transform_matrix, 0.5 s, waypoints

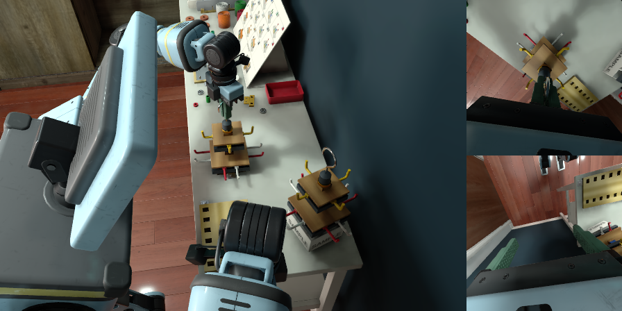R 388 -189 1182, 0 0 -100, 0 100 0, 110. L 402 389 1067, 0 0 -100, 48 -88 0, 4. Base. Camera 342 -451 1837, 6 66 -75, 99 -13 -3
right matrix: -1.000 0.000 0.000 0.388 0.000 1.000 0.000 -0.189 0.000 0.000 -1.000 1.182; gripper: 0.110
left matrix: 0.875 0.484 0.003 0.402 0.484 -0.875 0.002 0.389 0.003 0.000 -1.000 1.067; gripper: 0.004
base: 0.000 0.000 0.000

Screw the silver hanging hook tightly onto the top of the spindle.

right matrix: -1.000 0.000 0.001 0.388 0.000 1.000 0.000 -0.189 -0.001 0.000 -1.000 1.182
left matrix: 0.932 -0.363 0.008 0.402 -0.363 -0.932 0.006 0.389 0.005 -0.008 -1.000 1.067; gripper: 0.020
